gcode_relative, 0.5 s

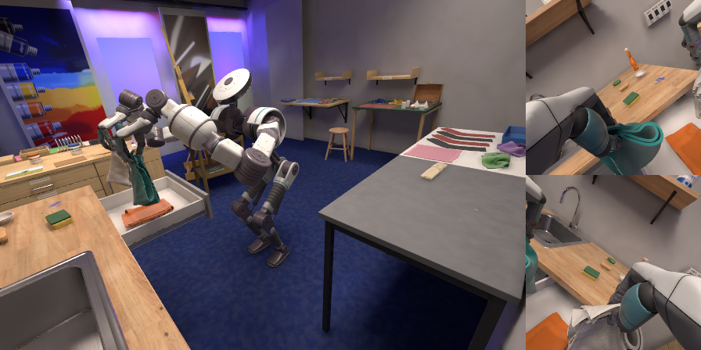R 799 -159 1118, 19 3 -98, 97 13 19, 2, tips 16 41 154, 29 61 154, 6 65 155. L 802 119 1117, 17 -3 -98, -97 17 -17, 4, tips 22 -40 154, 29 -65 156, 6 -63 154. Base. Camera 1050 1150 1407, -62 -67 -41, -71 70 -8

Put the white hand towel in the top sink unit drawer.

T1 G91 G1 X0.0 Y0.0 Z0.0 A0.0 B0.0 C0.0 S0.0
T2 G91 G1 X0.0 Y0.0 Z0.0 A0.0 B0.0 C0.0 S0.0
M100 (base) 6.5 -6.2 -3.2
